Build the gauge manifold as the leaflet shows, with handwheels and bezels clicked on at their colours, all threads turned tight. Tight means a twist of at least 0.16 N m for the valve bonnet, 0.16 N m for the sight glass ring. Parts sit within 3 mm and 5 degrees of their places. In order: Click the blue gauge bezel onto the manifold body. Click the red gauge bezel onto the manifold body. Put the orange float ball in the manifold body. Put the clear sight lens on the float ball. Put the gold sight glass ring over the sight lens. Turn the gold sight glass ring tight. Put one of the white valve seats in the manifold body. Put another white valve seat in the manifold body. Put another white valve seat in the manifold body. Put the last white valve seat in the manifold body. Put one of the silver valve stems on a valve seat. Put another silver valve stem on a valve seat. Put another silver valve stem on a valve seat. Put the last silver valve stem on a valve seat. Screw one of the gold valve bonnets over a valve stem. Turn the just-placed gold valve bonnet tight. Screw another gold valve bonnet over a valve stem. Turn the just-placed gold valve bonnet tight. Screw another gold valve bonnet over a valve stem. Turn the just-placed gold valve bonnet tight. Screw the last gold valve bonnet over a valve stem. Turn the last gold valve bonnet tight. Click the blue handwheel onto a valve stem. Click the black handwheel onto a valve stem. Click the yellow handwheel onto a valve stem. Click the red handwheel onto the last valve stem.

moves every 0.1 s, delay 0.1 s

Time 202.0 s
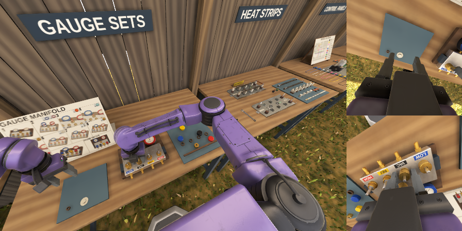C546 R455647312500600500408500461036e536578330 L391628287500600500583500556050e369562207

R500500500500433500500
R500500500500432500500e503520499
R500500500500432500500
R500500500500433501500e503520498
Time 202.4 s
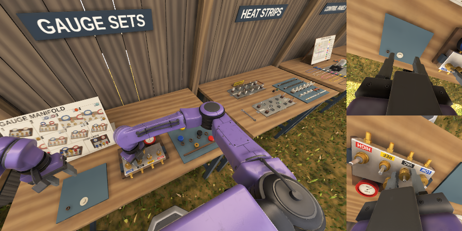C546 R455646312500600500465500406036e537584329 L391627287500600500583500556050e369562207

R500500500500445501500
R500500499500467500500
hold
hold
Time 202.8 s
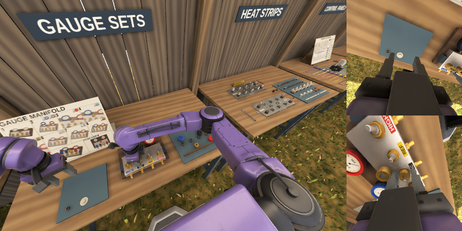C546 R455646312500600500514500401036e537587329 L391628287500600500583500556050e369562207

R500500500500500500500
hold
hold
R500500500500500500464
hold
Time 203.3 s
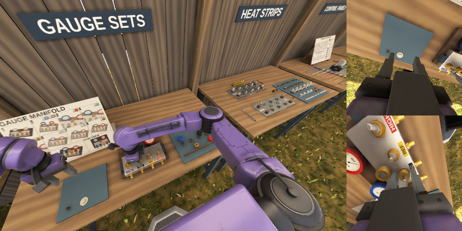C546 R455646312500600500514500401027e537587329 L391628287500600500583500556050e369562207

hold
hold
R500500500500512500500
R500500500500534500500e500493501
R500500500500554500500
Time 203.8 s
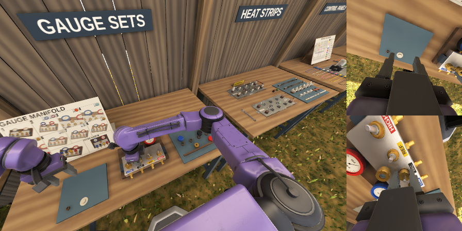C546 R455647312500600500500500400027e537586329 L391628287500600500583500556050e369562207

R500500500500565500500e500485502
R500500500500567500500
R500500500500567500500e498484501
R500500500500567500500
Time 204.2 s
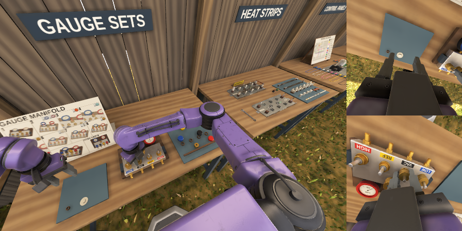C546 R455646312500600500429500429027e536580329 L391627287500600500583500556050e369562207

R500500500500567500500e497484500
R500500500500568500500
R500500500500568500500e496484499
R500500500500568499500
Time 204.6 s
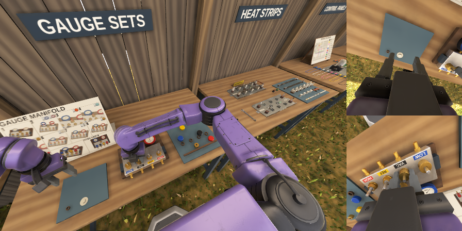C546 R455647312500600500400500504027e535573329 L391628287500600500583500556050e369562207

R500500500500567499500e496483498
R500500500500567500500
R500500500500567500500e496481497
R500500500500567499500
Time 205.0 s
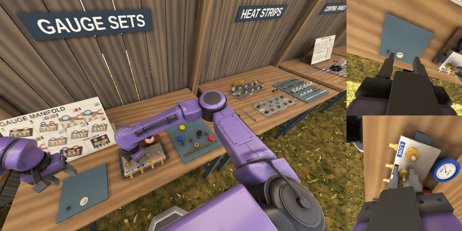C546 R455647312499600500434500575027e534567329 L391627287500600500583500556050e369562207

R500500500500567499500e493481495
R500500500500567500500
R500500500500568500500e493479493
R500500500500568500500
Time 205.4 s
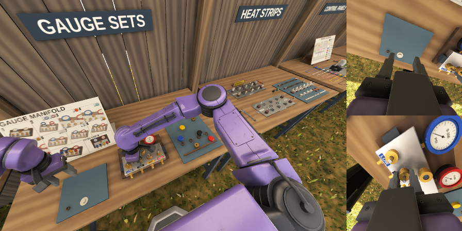C546 R455647312500600500510500600027e531559326 L391628287500600500583500556050e369562207

R500500500500568500500e492478491
R500500500500567500500
R500500500500567500500e491479489
R500500500500567500500
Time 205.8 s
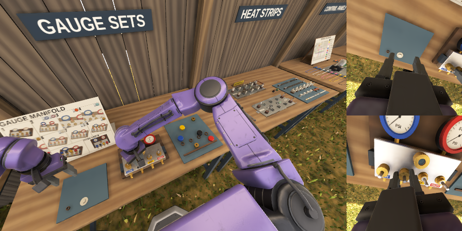C546 R455647312500600500580500561027e528551323 L391628287500600500583500556050e369562207

R500500500500567500500e489478486
R500500500500567500500
R500500500500567500500e487479482
R500500500500567500500
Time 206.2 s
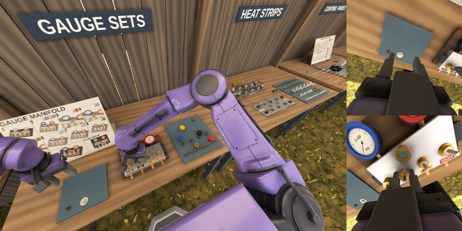C546 R455647312500600500599500484027e523543317 L391628287500600500583500556050e369562207

R500500500500567500500e485479478
R500500500500555500500
R500500500500534500500
hold
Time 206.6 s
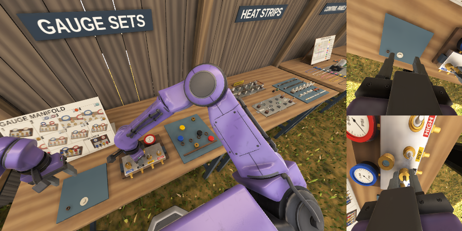C546 R455647312500600500566500425027e519537311 L391628287500600500583500556050e369562207

hold
hold
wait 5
R500501500500500500510
R500501500500500500509
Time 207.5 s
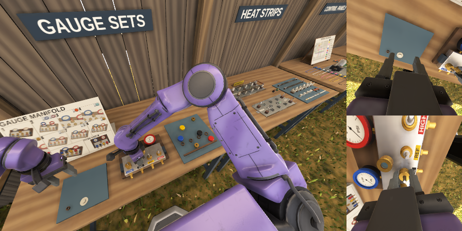C546 R455647312500600500564500424027e519537310 L391628287500600500583500556050e369562207

hold
hold
R500500500500487500500
R501499500500466500500
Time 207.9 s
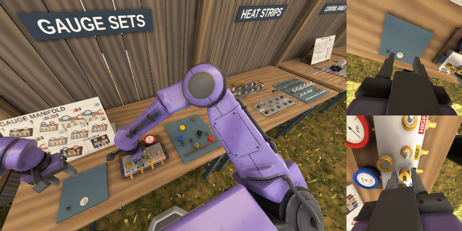C546 R455647312500600500565500424036e519537310 L392628287500600500583500556050e369562207

R501499500500446500500e512515517
R501500500500436500500
R500501500500433500500e515523522
R500500500500433500500
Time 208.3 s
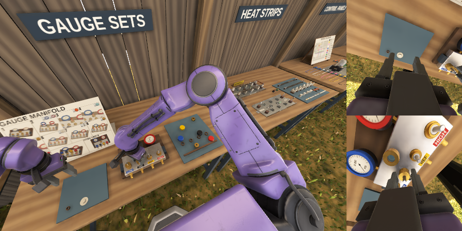C546 R455647312500600500597500476036e523542316 L391627287500600500583500556050e369561207

R500500500500433500500e514524519
R500500500500433500500
R500500500500433500500e513524515
R500500500500433500500
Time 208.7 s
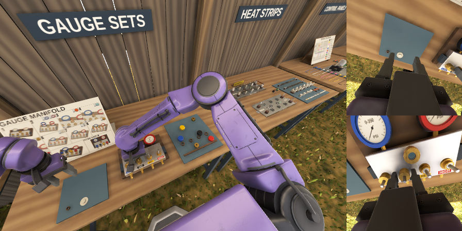C546 R455647312500600500584500554036e527551322 L391628287500600500583500556050e369562207

R500500500500433500500e510525512
R500500500500433500500
R500500500500433500500e510525510
R500500500500433500500
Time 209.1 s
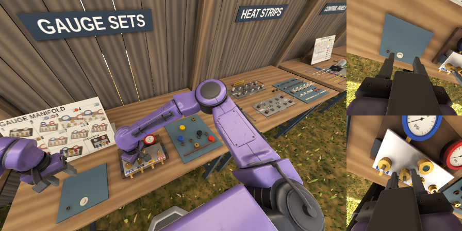C546 R455647312500600500518500598036e531559326 L391628287500600500583500556050e369562207

R501500500500433500500e508523507
R500500500500433500500
R500500500500432500500e507522505
R500500500500432501500
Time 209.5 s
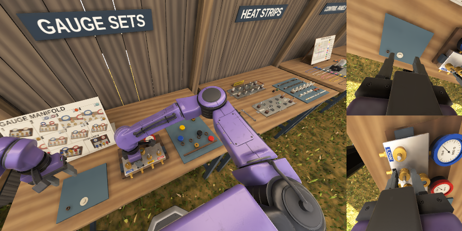C546 R455647312500600500441500580036e533566328 L391628287500600500583500556050e369562207

R500501500500433500500e507523504
R500500500500433500500
R500500500500433500500e503520502
R500500500500433500500
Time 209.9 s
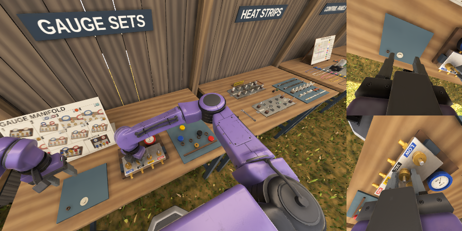C546 R455648312500600500401500511036e535574329 L391628287500600500583500556050e369562207

R500500499500433500500e505520501
R500500500500433500500
R501501500500433500500e505521500
R501500500500433500500
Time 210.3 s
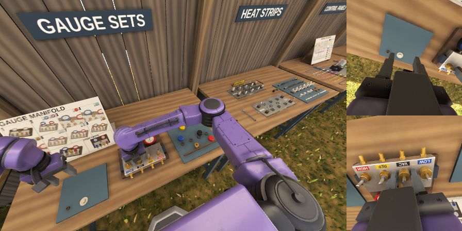C546 R455646312500600500424500435036e536579329 L392627287500600500583500556050e369561207

R500500500500433500500e504519499
R500500500500432500500
R500500500500445500500e502517498
R500500500500466500500
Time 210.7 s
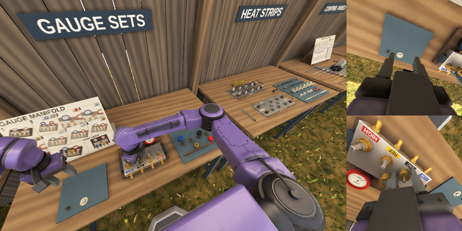C546 R455647312500600500495500400036e537586329 L391627287500600500583500556050e369561207

hold
hold
hold
R500500500500501500464
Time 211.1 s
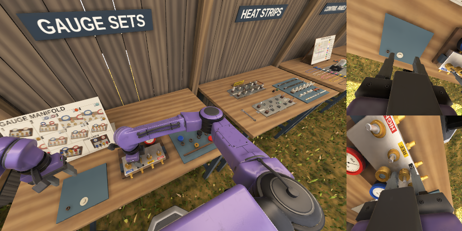C546 R455647312500600500515500401036e537587329 L391628287500600500583500556050e369562207

hold
hold
hold
R500500500500503500500
R500500500500522500500
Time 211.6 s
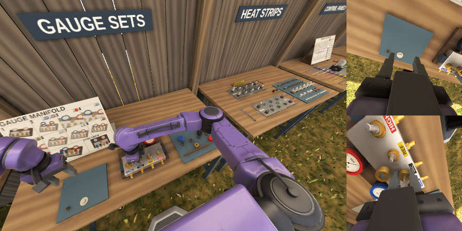C546 R455647312500600500514500401027e537587329 L391628287500600500583500556050e369562207

R500500500500543500500e498489501
R500500500500559500500
R500500500500564500500e500484502
R500500500500566500500e497485501
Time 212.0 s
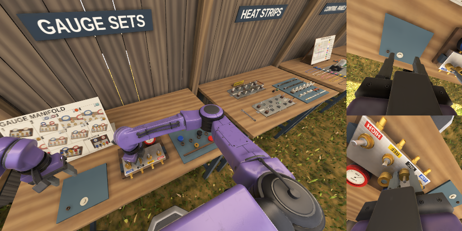C546 R455647312500600500464500407027e536583329 L391628287500600500583500556050e368562207

R500500500500566500500
R500500500500566500500e497484500
R500500500500566500500 Le500501500
R500500500500566500500
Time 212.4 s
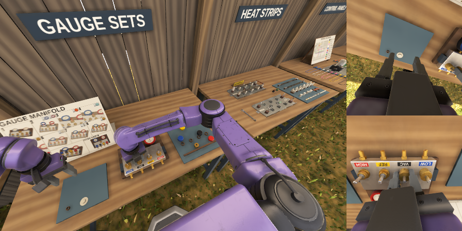C546 R455648312500600500408500460027e536577329 L391628287500600500583500556050e368562207

R500500500500565500500
R500500500500565500500e495478498
R500500500500565500500e496482498
R500500500500566500500
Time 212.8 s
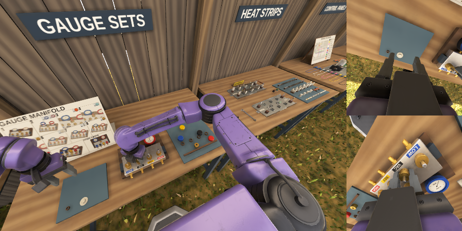C546 R455647312500600500407500538027e534570329 L391627287500600500583500556050e368562207

R500500500500566500500e494480496
R500500500500566500500e493479495
R500500500500565500500e494481495
R500500500500565500500
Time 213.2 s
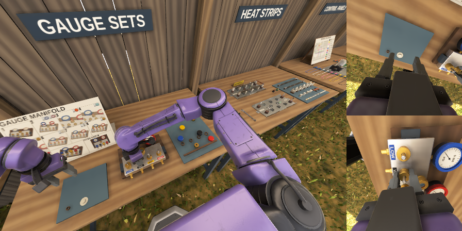C546 R455647312500600500463500593027e532563328 L391628287500600500583500556050e369562207

R500500500500566500500e492479493
R500500500500566499500
R500500500500566499500e491480491
R500500500500565500500
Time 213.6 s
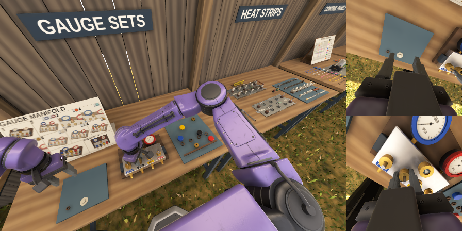C546 R455648312500600500540500592027e529555325 L391628287500600500583500556050e368562207

R500500500500565500500e491479489
R500500500500565500500
R500500500500566500500e489478486
R500500500500566500500
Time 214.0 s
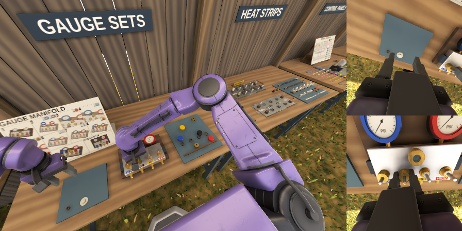C546 R455648312500600500593500536027e525547320 L391628287500600500583500556050e368562207

R500500500500563500500e488480483
R500500500500551500500
R500499500500537500500
R500499500500527500500e494492492
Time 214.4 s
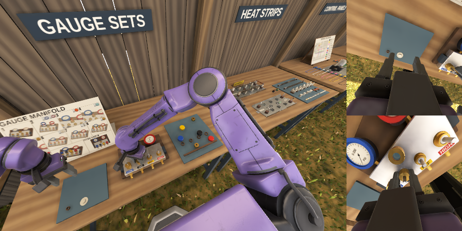C546 R455647312500600500594500467027e522541315 L391627287500600500583500556050e369562207

R500499500500523499500
R500499500500523500500
R500499500500523500500
R500500500500523500500e495494492
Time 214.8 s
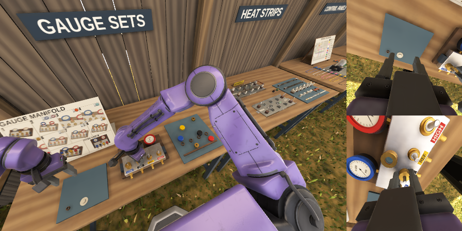C546 R455647312500600500581500442028e520539312 L391628287500600500583500556050e369562207

R500500500500522500500
R500500501500516500500
hold
hold
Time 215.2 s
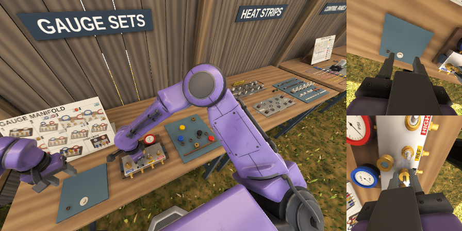C546 R455647312500600499566500425027e519537310 L392627287500600500583500556050e369562207

R500500500
hold
R500500500501501500512
hold
hold
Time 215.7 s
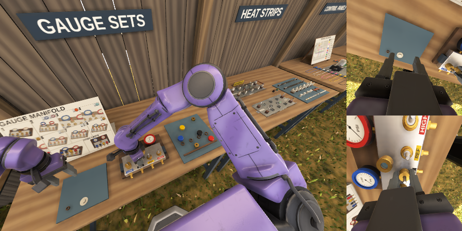C546 R455647312500600500565500424039e518537310 L391627287500600500583500556050e369562207

R501499500500500500500
R501498500
R500488500
R501476501500499500500e507484492
